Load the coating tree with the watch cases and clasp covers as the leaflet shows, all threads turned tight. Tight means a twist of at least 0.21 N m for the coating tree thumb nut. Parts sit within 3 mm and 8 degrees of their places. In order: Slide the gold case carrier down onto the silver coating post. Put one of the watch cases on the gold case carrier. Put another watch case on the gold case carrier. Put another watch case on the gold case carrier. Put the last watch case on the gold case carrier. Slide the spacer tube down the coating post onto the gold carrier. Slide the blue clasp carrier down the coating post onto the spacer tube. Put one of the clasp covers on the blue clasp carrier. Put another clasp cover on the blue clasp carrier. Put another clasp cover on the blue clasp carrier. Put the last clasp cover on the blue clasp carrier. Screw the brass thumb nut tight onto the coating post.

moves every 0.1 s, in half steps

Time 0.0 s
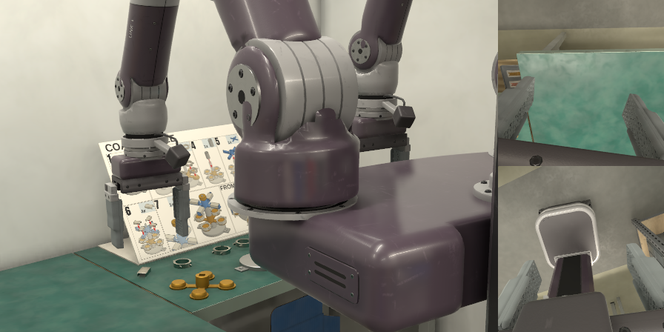C512 R550573504501600499587500549094e570453481 L461584493500600500413500451094e482469457

R502498498 L502498498
B501498501
B504494503
B507489505
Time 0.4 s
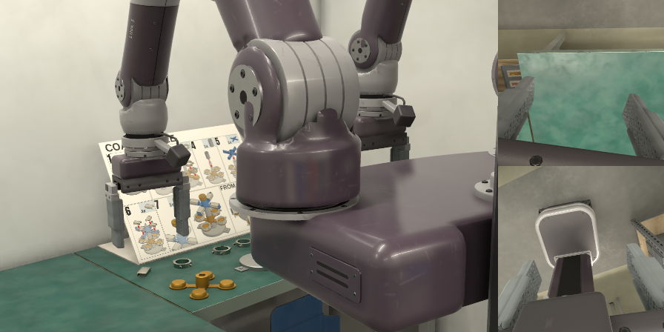C512 R550573505501600499587500549094e570453483 L461583493500600500413500451094e483469458

B511483507
B515476510
B519471513
B522466515
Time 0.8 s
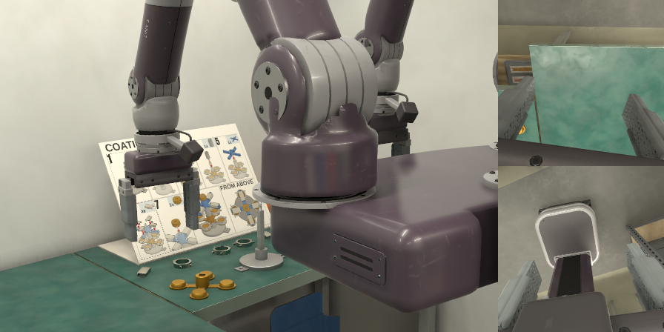C512 R554573517501600499585500552094e574453494 L465583502500600500415500448094e487469466

B525462517
B528458519
B530455520
B533450522
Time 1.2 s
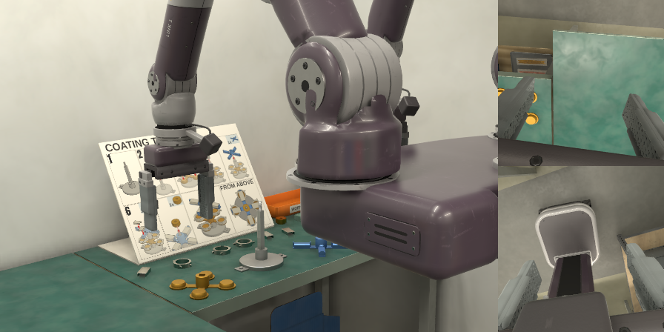C512 R558573537501600499582500557094e579453514 L471583517500600500418500443094e494469482

B535447523
B536446524
B538443525
B539442526
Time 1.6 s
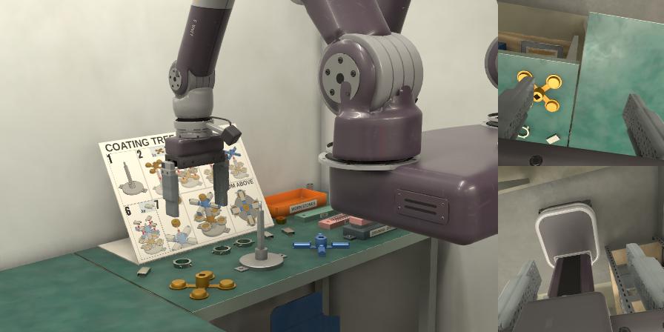C512 R562573564501600499577500563094e585453541 L477583537500600500423500437094e503469503

B539442526
B539441527
B539441526
B538443525
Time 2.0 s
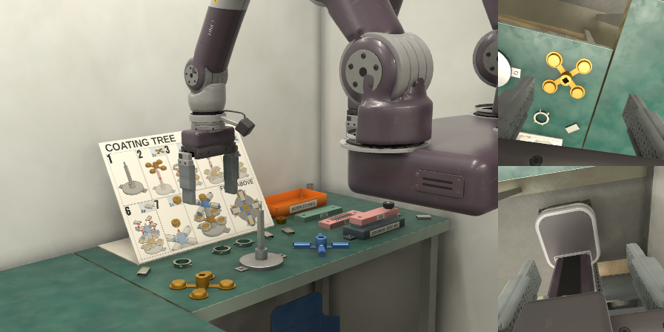C512 R564573592501600499572500570094e589453571 L481583558500600500428500431094e510469526

B537444525
B536446524
B534449523
B532452522
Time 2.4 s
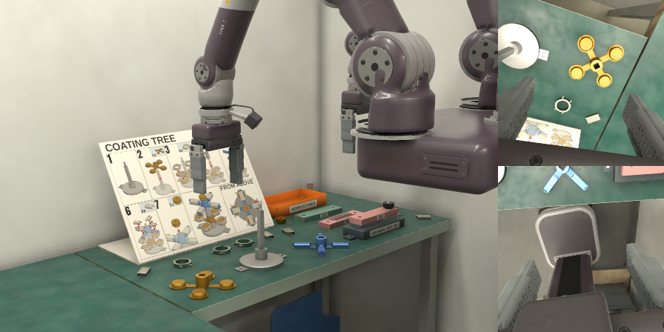C512 R564573617501600499567500575094e590453599 L484583577500600500433500426094e515469548

B530455520
R500498496 B527459518
B523464516
B520469514
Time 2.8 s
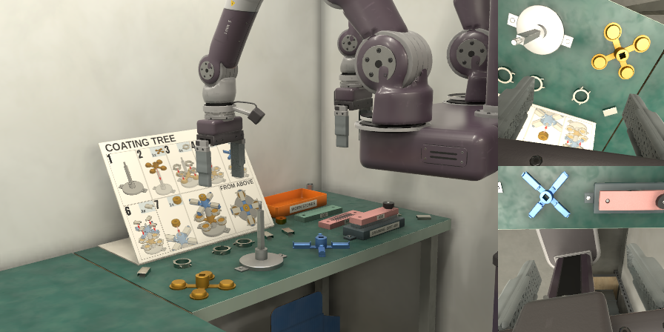C512 R563573636501600499562500578094e590453620 L485583592500600500437500422094e517469565

B517474512
B514479510
B510484507
B506490504
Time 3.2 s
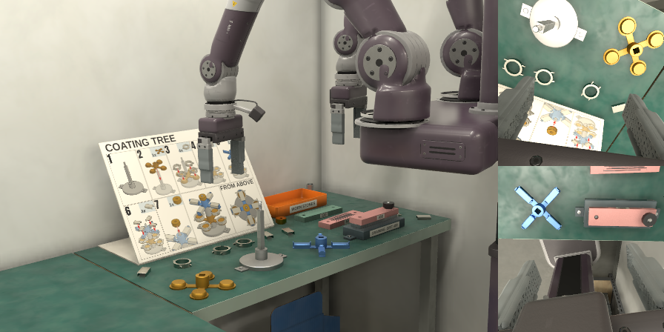C512 R561573645501600499560500580094e589453631 L485584599500600500440500420094e518469574

B503496502
hold
hold
hold
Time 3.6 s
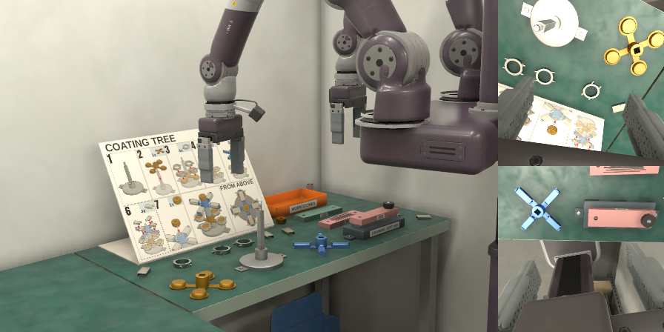C512 R561573645501600500560500580094e589453632 L485583598500600500440500420094e518469575

hold
hold
R502502500 L502502500
R502512498e500514500 L502512498e500514500
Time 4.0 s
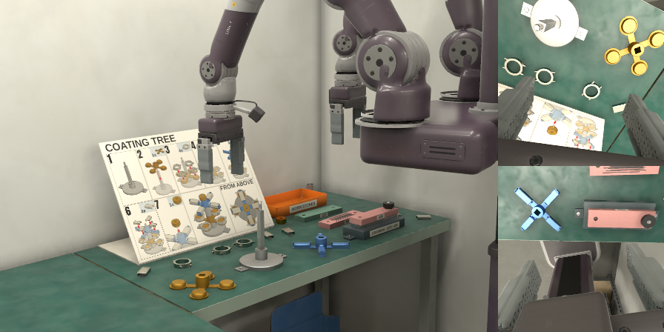C512 R561574645501600499560500580094e588453632 L485584599500600500440500420094e518470575

R502528498e500532500 L502528498e500530500
R502542498e496542502 L502542500e498542502
R502548500e492546505 L502548500e496546502
R502546500e494544502 L502544500e498544502
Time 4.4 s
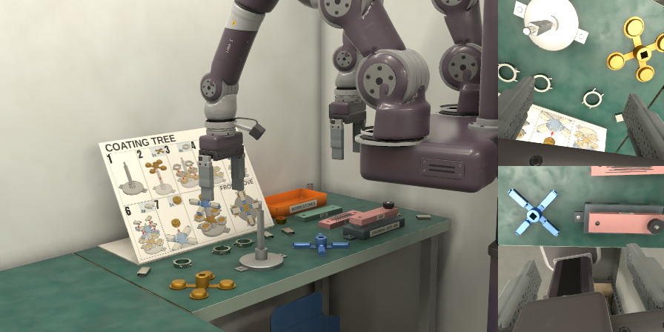C512 R561584645501600499560500580094e587462633 L485594599500600500440500420094e517478575

R502540500e498542500 L502538500e500542500
R502536498e502540500 L502536498e500540500
R502538498e500540500 L502538498e500540500
R502536500e502538500 L502536500e500540500
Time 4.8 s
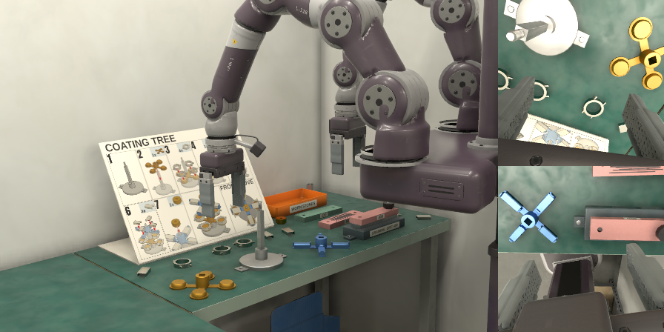C512 R561593645501600499560500580094e587471633 L485603598500600500440500420094e517487575

R502526500e510534495 L500526500e504532496
Re510518495 Le504516496
hold
hold
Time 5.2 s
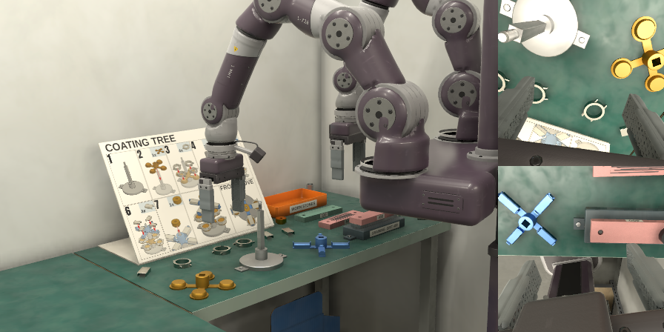C512 R561595645501600499560500580094e589475632 L485605598500600500440500420094e518491575

hold
hold
L502504494498506498460
L499508486496514494460
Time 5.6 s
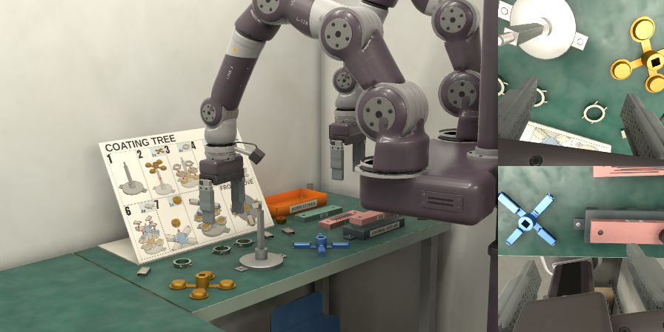C512 R561595645501600499560500580094e589475632 L485606598501600499437500422073e518492575

L494514472493526490460
L489522461487540489484
L484530447481554487500
L480536435475564486500
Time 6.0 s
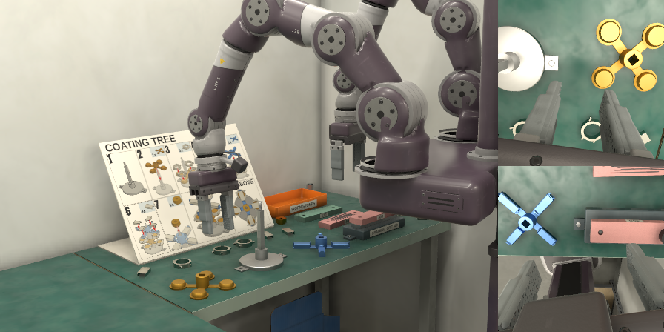C512 R561595645501600499560500580094e589475632 L481612588508599486414500448042e512497575

L477538429471568486500
R502500500 L475538429471568490500
L478532441474560496500
L483524453478546499500
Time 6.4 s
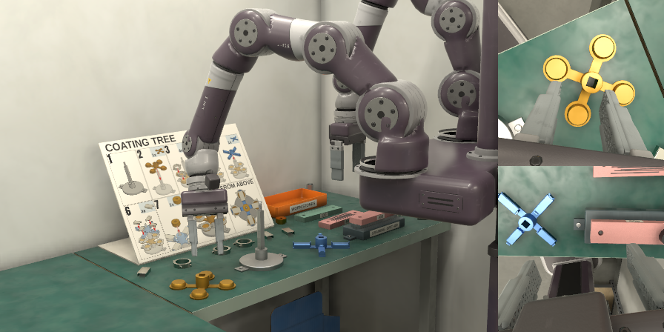C512 R561595645501600499560500580094e589475632 L476620574503593463400501493042e506506576

L488514469486532501500
L493508482492520503500
L499504492494510502500
L502500498
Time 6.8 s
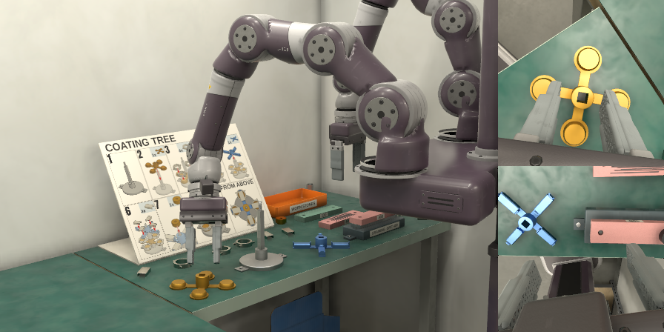C512 R561595645501600499560500580094e589475632 L475622570498591458400500506042e506509577

hold
hold
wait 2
L504496498
hold
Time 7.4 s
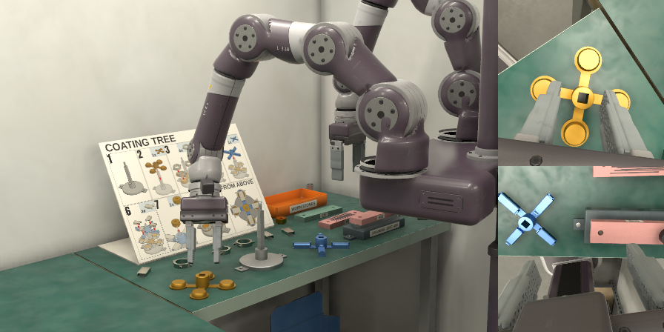C512 R561595645501600499560500580094e589475632 L475622570497590457400500506042e506509577

hold
hold
L498508500
L496518500
L496526498500502500500
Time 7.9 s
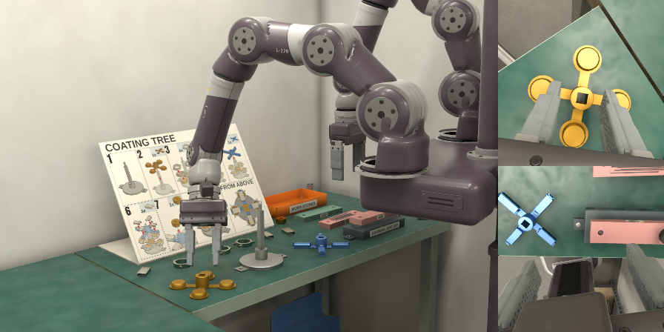C512 R561595645501600499560500580094e589475632 L474624570498590457400500506042e505511578

L496530498
L500528500
L502524500
L500516500
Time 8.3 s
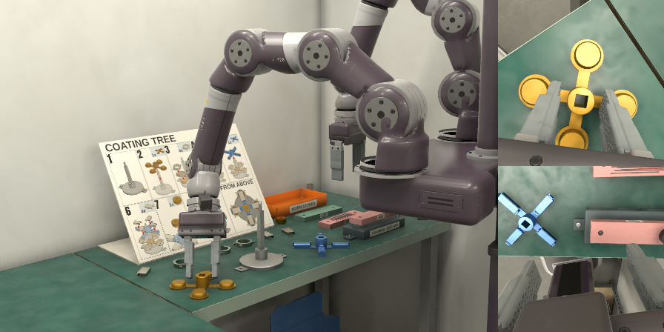C512 R561595645501600499560500580094e589475632 L474630570497590457400500507042e503517579

L502510500
hold
hold
hold
L500498500502500500460
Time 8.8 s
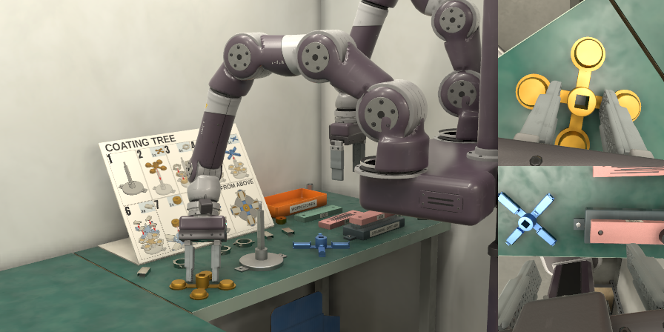C512 R561595645501600499560500580094e589475632 L474632570497590457400500507042e503518579

L500500500502500500460
L502500498500500500469
hold
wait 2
L502488498
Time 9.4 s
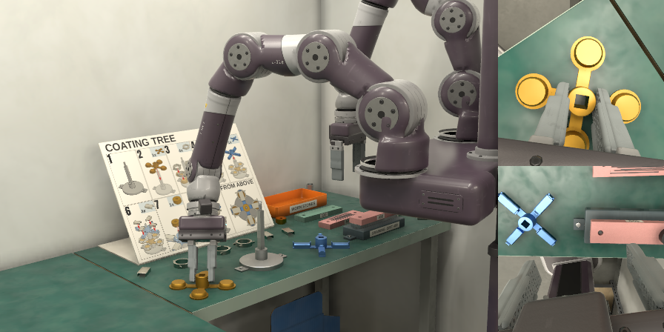C512 R561595645501600499560500580094e589475632 L474632570497591458400500507027e503518579

L502474500
L502448500
L502424500
L502400500
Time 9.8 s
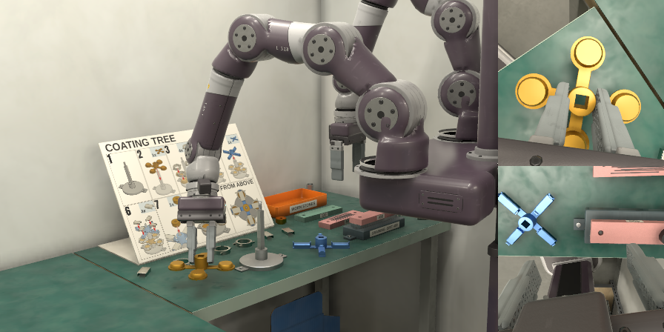C512 R561595645501600499560500580094e589475632 L473619570497591458400500507027e506509577

L504386502500502500500
L513388511500506500500
L522404523498512498500
L535426542498522498500
